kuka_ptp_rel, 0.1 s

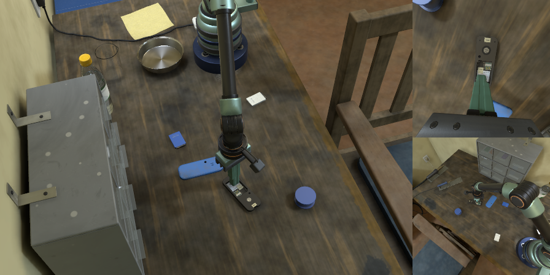R joints 11 51 83 46 146, 482 -96 16, 0 0 -100, 38 -92 0, 0. Camera 1117 -263 1067, -60 10 -79, 25 97 -7

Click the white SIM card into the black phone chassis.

PTP_REL {A1 0.00, A2 0.20, A3 -0.05, A4 -0.14, A5 0.00}
